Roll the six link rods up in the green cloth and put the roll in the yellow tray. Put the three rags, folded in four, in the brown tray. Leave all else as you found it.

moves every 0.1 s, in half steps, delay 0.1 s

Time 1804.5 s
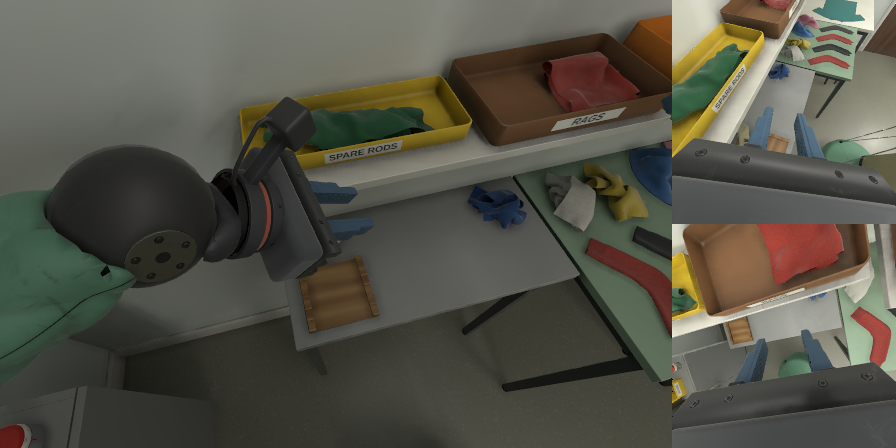C558 R608569331473592529595521521048e736556273 L507575300566562543542517411031e380536189

R498500490501500498503
hold
hold
hold
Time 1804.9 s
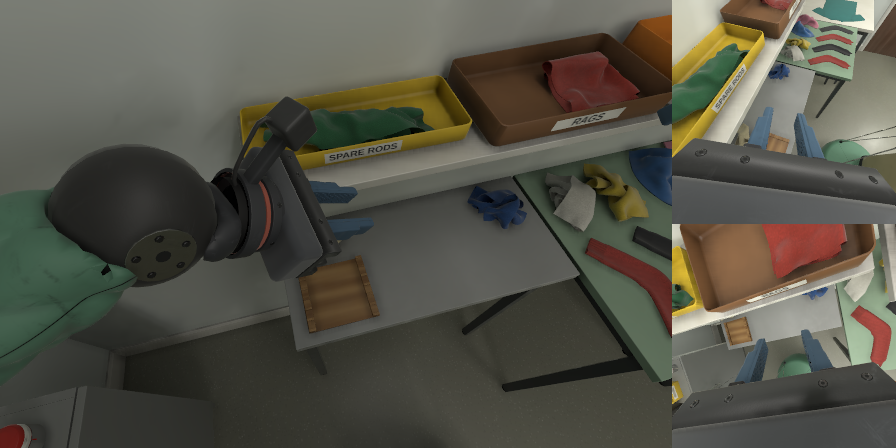C558 R608569330474592530596520521051e735556273 L507575300566562543542517411031e380536189

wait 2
R500500497
R500506497e496508505 L500504497e502508513
R501512498e496516505 L500514497e502518513
R501520498e495528506 L501524498e502528513
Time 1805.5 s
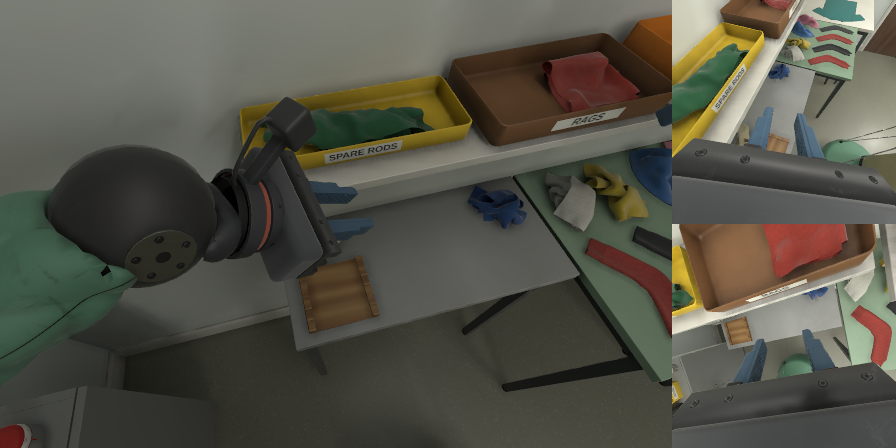C558 R608570330474592530596520521051e735556273 L507575300566562543542517411031e380537189

R501530498e495536506 L501530498e502534513
R500538497e496540505 L501536498e501540511
R500538497e496540505 L501538496e502538510
R500536497e496540505 L501538496e502536510
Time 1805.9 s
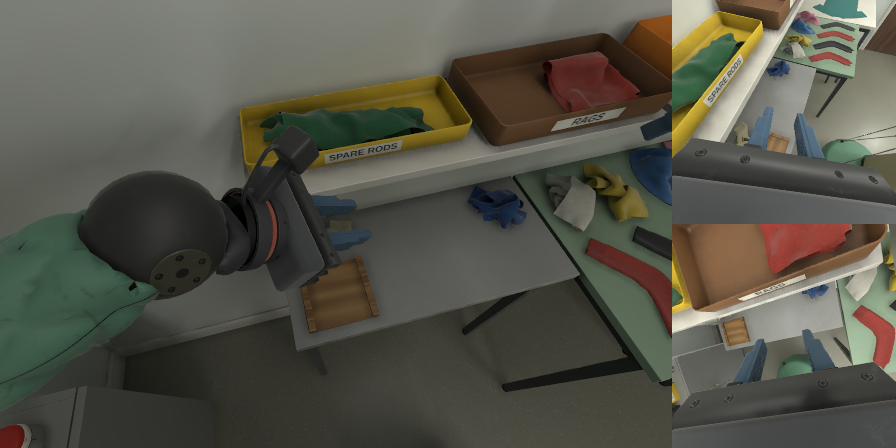C558 R608577330474592530596520521051e736562273 L507582301566562543542517411031e380543189

R501530498e495538506 L501530496e502534510
R503530497e495538506 L501530498e502536513
R501532498e498544506 L501532498e501540511
R500536497e493548508 L501538498e501544511
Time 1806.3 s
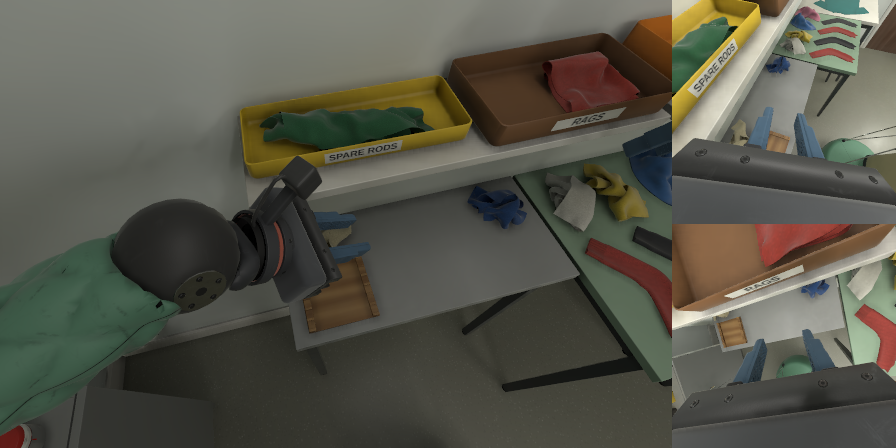C558 R608584330474592530596520521051e736569273 L507589300566562543542517411031e380550189

R500538497e495546506 L500538497e502542510
R500538497e496542505 L500536497e502540510
R501534498e496540505 L500532497e502538510
R501526498e495536506 L501528498e502534513
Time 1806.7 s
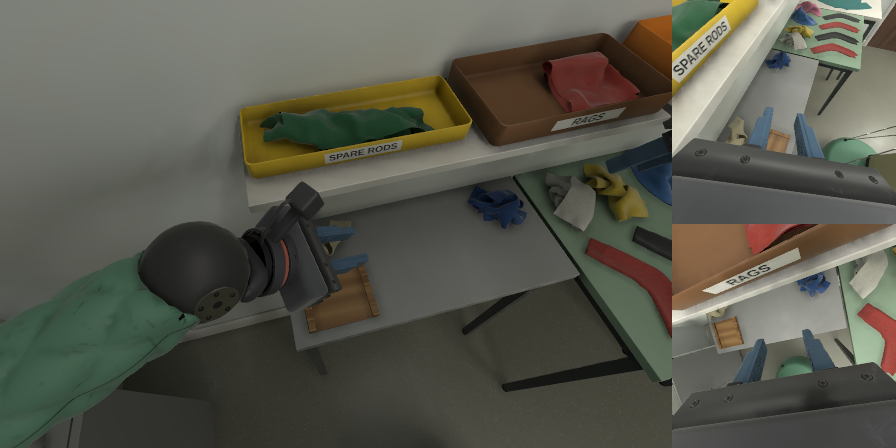C558 R608594330474592530596520521051e736579273 L507599300566562543542517411031e380560189

R500526497e496536507 L503528497e501534511
R500536497e495544506 L503536497e501542511
R501536498e496544505 L500536497e502540510
R501534498e496540505 L500532497e502536510
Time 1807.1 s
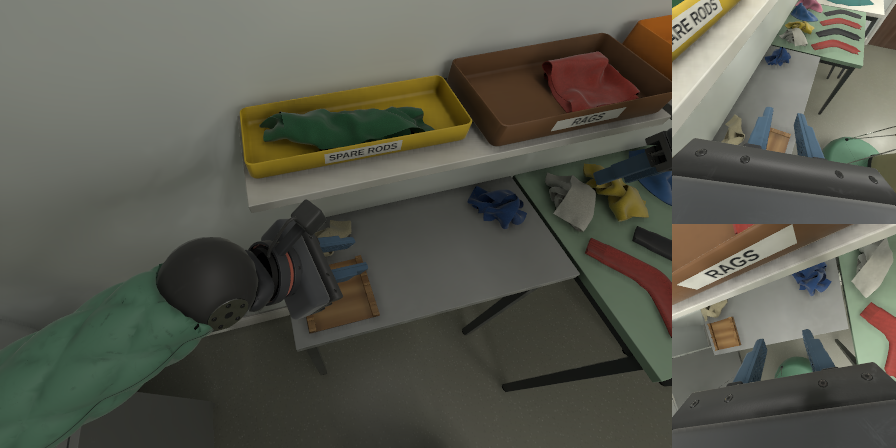C558 R608601330474592530596520521051e736587273 L507606300566562543542517411031e380567189

R500532497e496538507 L500532497e501538511
R500536497e495546506 L501536498e501544511
R500534497e495546506 L501534498e502540510
R501534498e496542505 L501534498e502538510
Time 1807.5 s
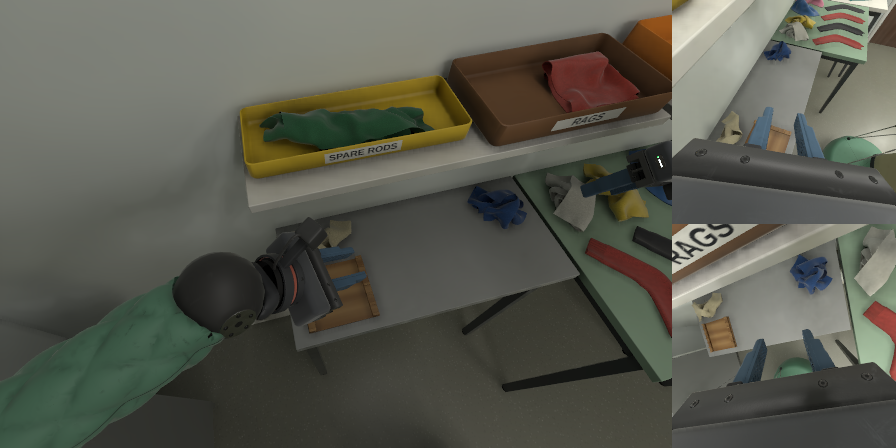C558 R608608330474592530596520521051e736594273 L507613300566562543542517411031e380575189

R501532498e496540505 L500534497e499538510
R501530498e496540505 L500532497e499538510
R500528497e495538506 L500528497e502534510
R500530497e498536506 L501530498e501534511
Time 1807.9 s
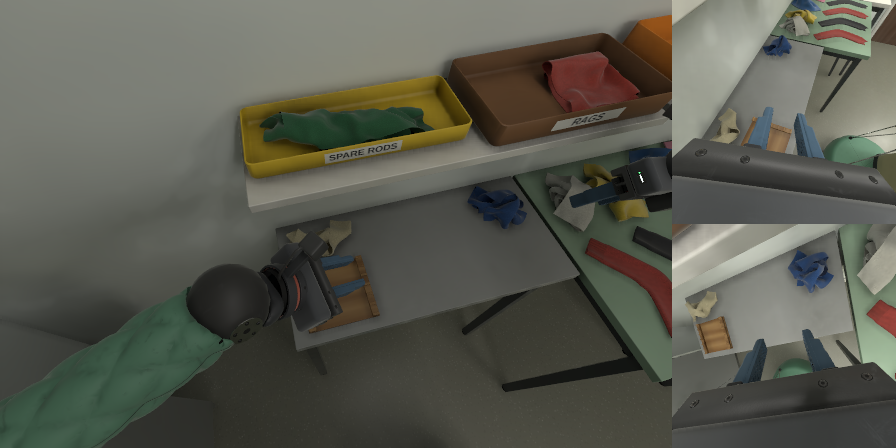C558 R608615330474592530596520521051e736601273 L507621300566562543542517411031e380582189

R500536497e498542506 L501536498e501542511
R501544498e496550505 L501544498e502548510
R500544497e496554505 L500542497e501548508
R500538497e496548505 L501538498e502542510
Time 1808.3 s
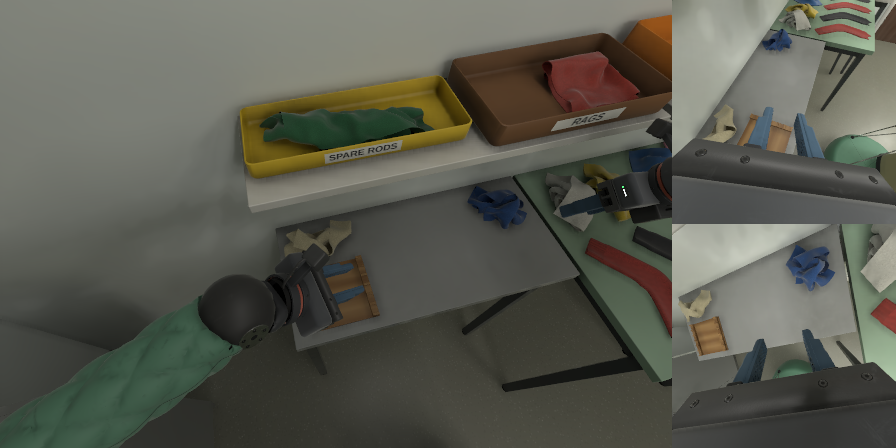C558 R608623330474592530596520521051e736608273 L507628300566562543542517411031e380588189

R500534497e496542505 L503534497e502540510
R501530498e496538505 L501532496e502536510
R501526498e496536505 L500528497e501532508
R501528498e496536505 L500528497e502532510
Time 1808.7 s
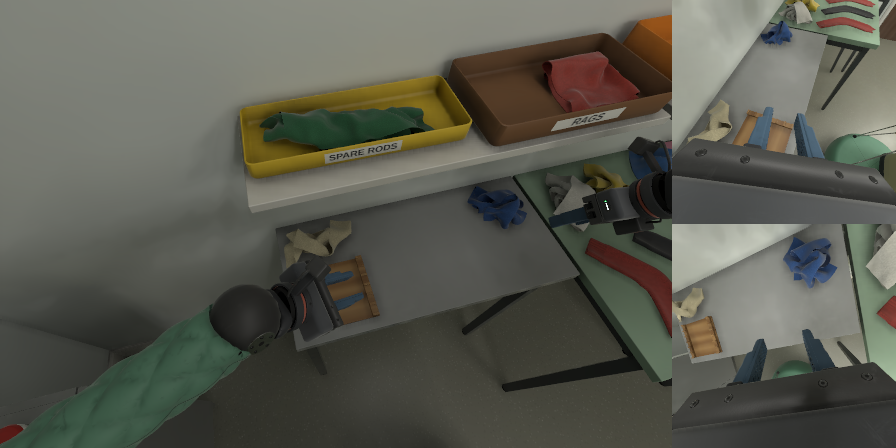C558 R608631330474592530596520521051e736617273 L507636300566562543542517411031e380598189

R500528497e498534506 L501528498e501536511
R501536498e496544505 L501536498e502542510
R501536498e496546505 L501538498e502542510
R500536497e496544505 L501534498e502538510
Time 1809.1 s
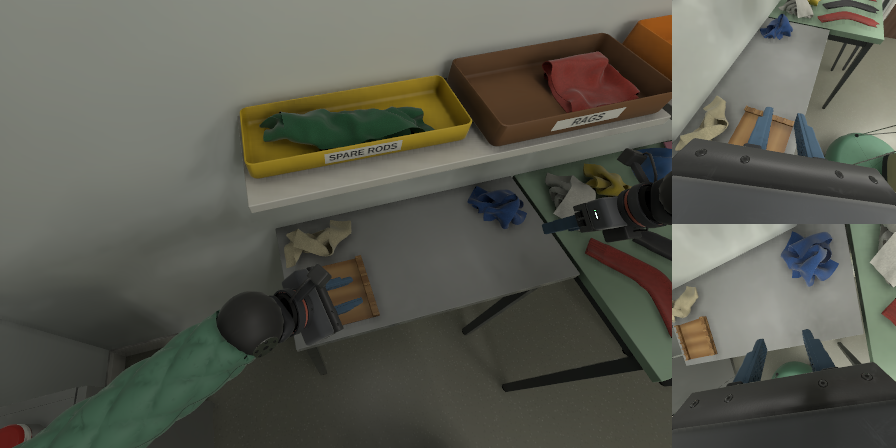C558 R608639330474592530596520521051e736625273 L507644300566562543542517411031e380605189

R500532497e496540505 L500532497e502538510
R500530497e496538505 L500528497e501536508
R500522500e496532507 L500522497e501534508
R500512500e495530509 L501514498e501526508
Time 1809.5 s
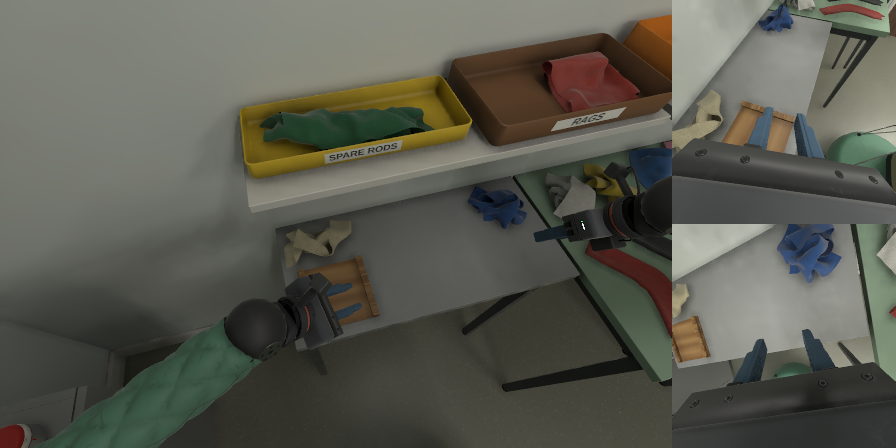C558 R608645330474592530596520521051e736630273 L507650300566562543542517411031e380611189

R501504498
R500500497
hold
hold
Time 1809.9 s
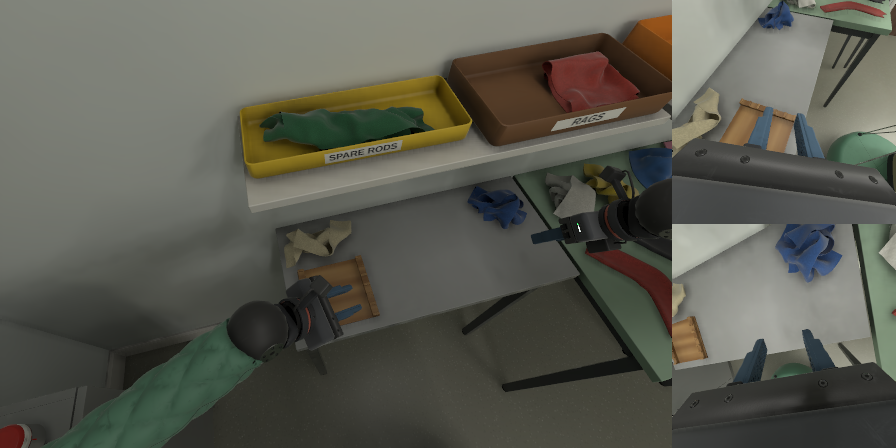C558 R608647330474592530596520521051e735633273 L507652300566562543542517411031e380614189

hold
R505506512502504501500
R509514526504506501500
R514520539507510498500
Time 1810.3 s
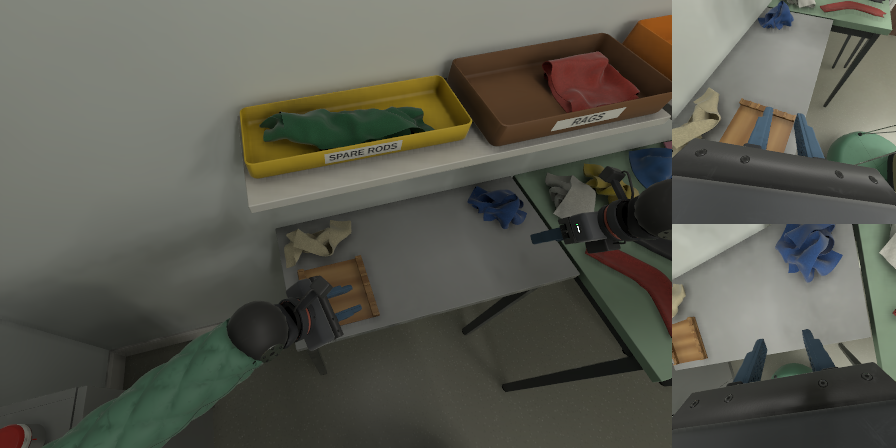C558 R608648331474592531596520520051e735634273 L507652300566562543542517411031e380614189

R516522546508512497500
R516524551508512497500
R515526553510512498500
R515530553510512498500
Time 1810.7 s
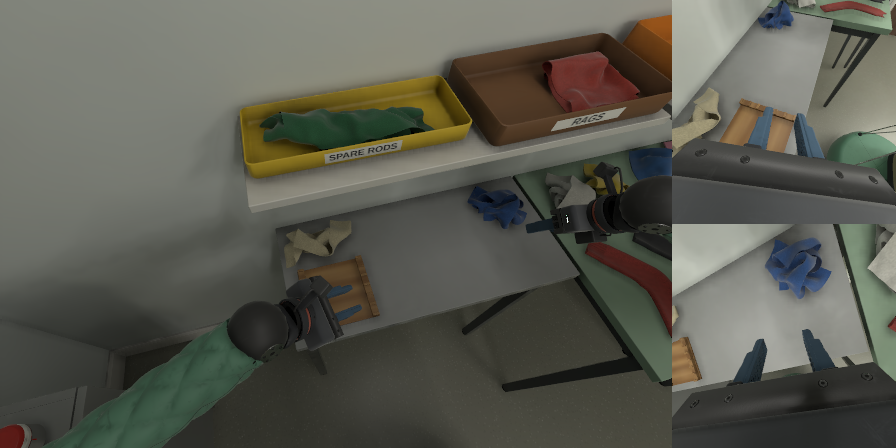C558 R611653342479590537598517513051e735636273 L507652300566562543542517411031e380614189

R514532551510512498500
R510530546508508497500
R507530541507506498500
R504534535505506497500
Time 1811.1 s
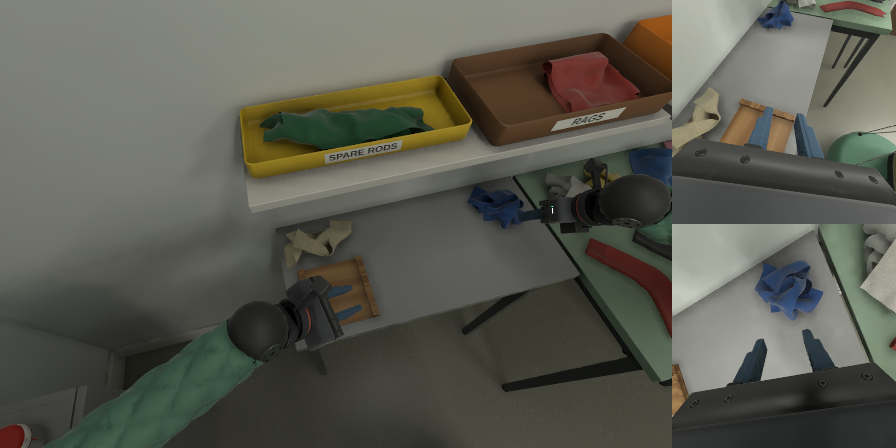C558 R614660352483588544599515507051e733639274 L507652300566562543542517411031e380614189

R501538533505504497500e487514512
R499542531505504497500
R499544528505504497500
R499544526504502495500
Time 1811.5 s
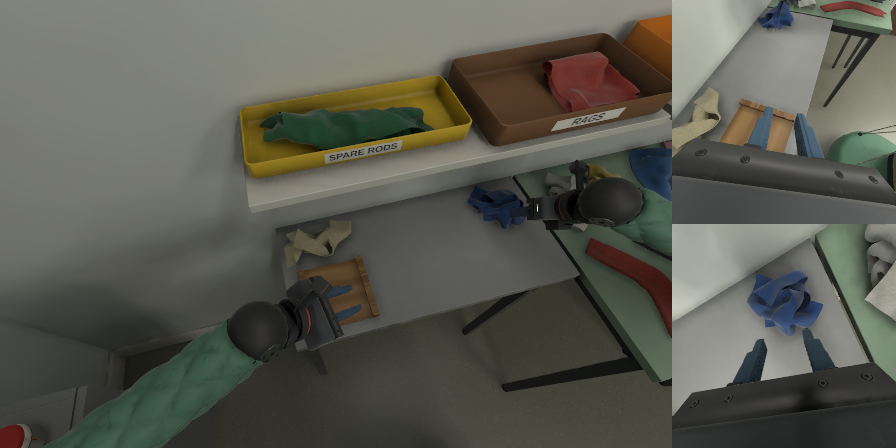C558 R614667359486587547599513505051e732641275 L507652300566562543542517411031e380614189

R499540523503502497500
R500532518503502497500
R500524513
R499512507
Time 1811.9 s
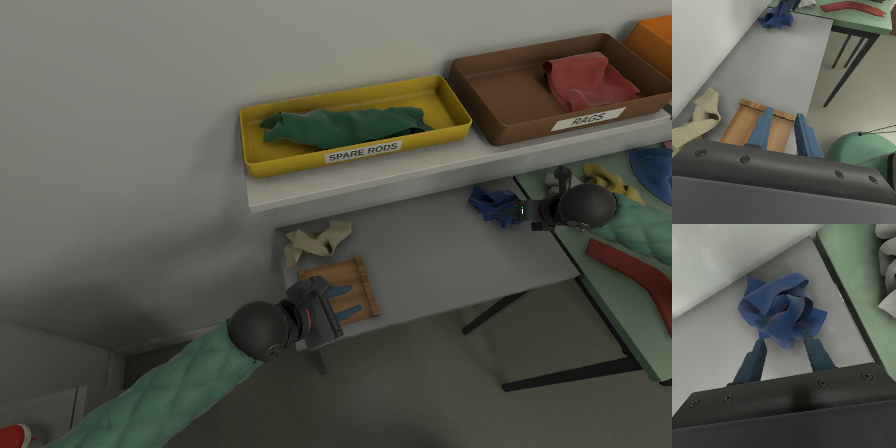C558 R614676364489587549599511503051e729645277 L507652300566562543542517411031e380614189

hold
hold
hold
R501498498500500500487
hold
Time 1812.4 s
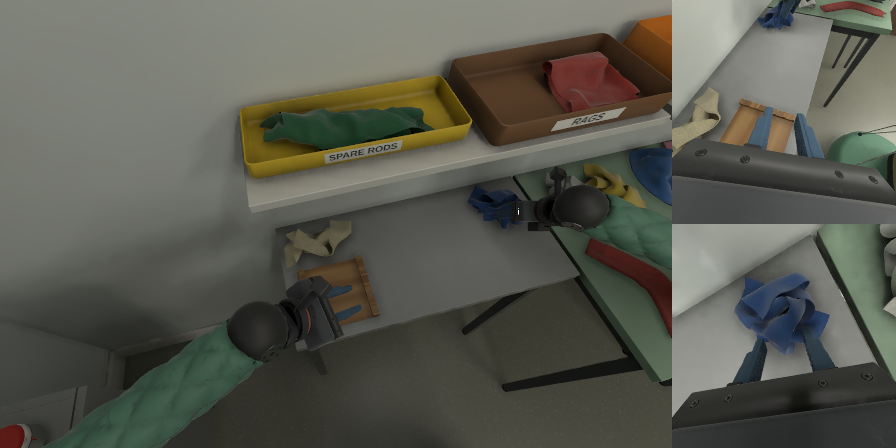C558 R613678365490587549599510503051e729646277 L507652300566562543542517411031e380614189

hold
hold
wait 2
R500496497500500500490
R500496497500500500490
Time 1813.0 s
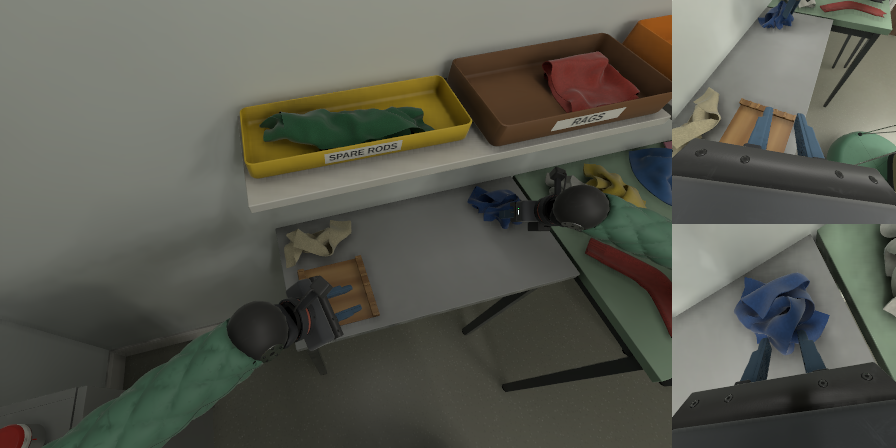C558 R613678365490587549599510503038e729646277 L507652300566562543542517411031e380614189

R501496498502500501497
R501498498
hold
hold
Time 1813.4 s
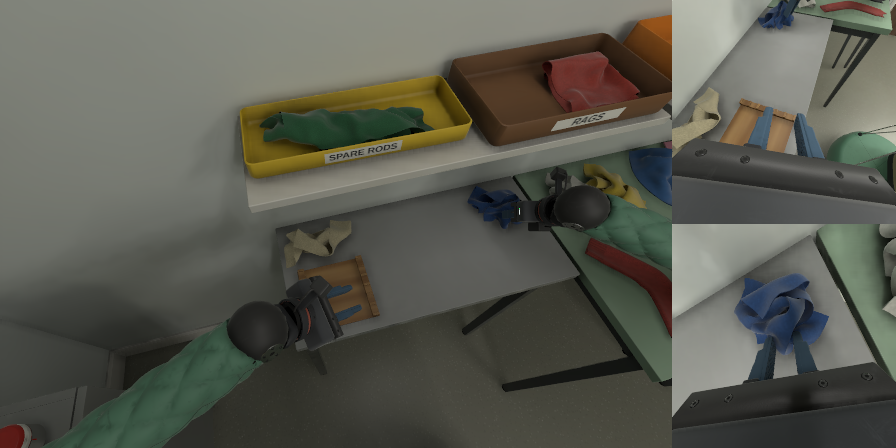C558 R614678365489586549599511503025e729646277 L507652300566562543542517411031e380614189

R500498497500500500490
hold
R501496498500500500497
hold
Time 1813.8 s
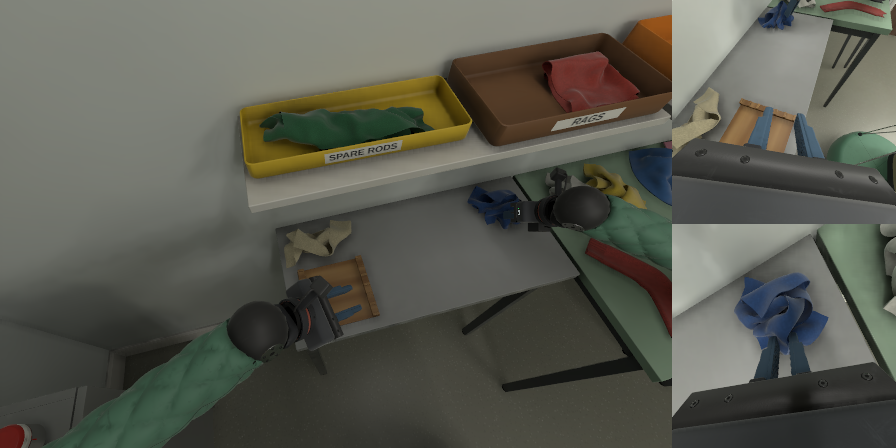C558 R613678365489586549599511503015e729646277 L507652300566562543542517411031e380614189

hold
hold
R500498497500500500494
R500498497500500500494
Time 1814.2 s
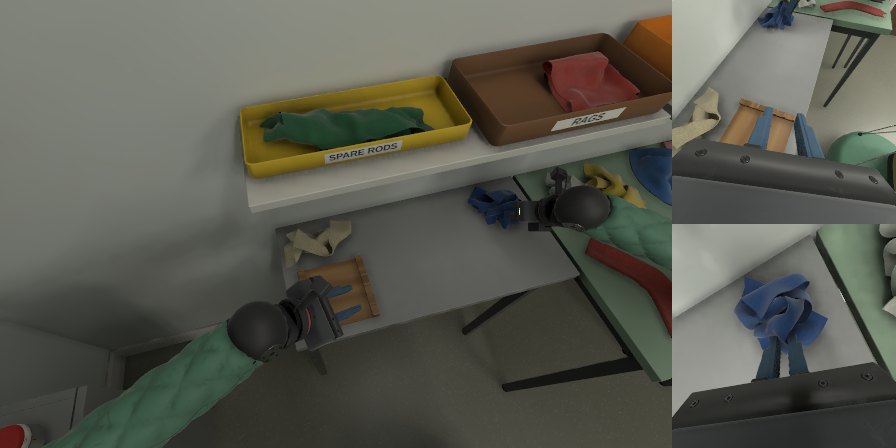C558 R614678365489586549599511503004e729646277 L507652300566562543542517411031e380614189

hold
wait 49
R498484496501498498500
R499470492501496498500
R498460487504496498500
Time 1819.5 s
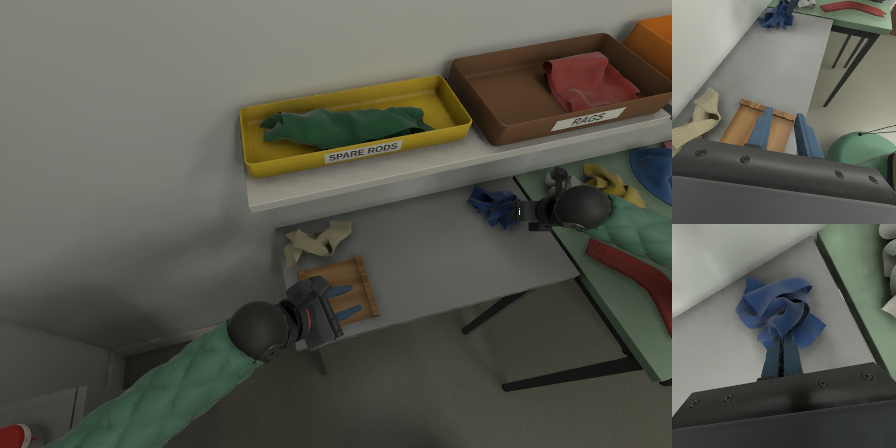C558 R613676364489586549599510505003e729645277 L507652300566562543542517411031e380614189

R496454486504494498500
R495450485504492498500
R496448483503492500500
R496450480503492500500
